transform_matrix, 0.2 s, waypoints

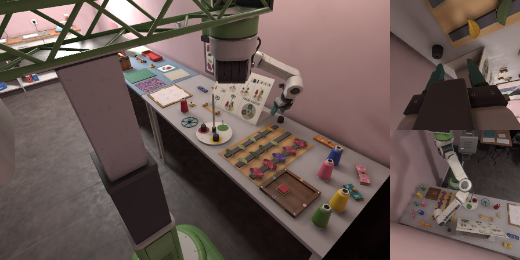R 840 138 108, 10 38 -92, -96 27 1, 58. Base. Camera -143 -501 851, 41 67 -61, 82 -57 -8
matrix: -0.250 -0.963 0.100 0.840 -0.884 0.269 0.381 0.138 -0.394 0.007 -0.919 0.108; gripper: 0.058
base: 0.000 0.000 0.000

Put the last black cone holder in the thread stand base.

matrix: -0.347 -0.922 0.174 0.886 -0.824 0.388 0.413 0.140 -0.448 0.000 -0.894 0.094
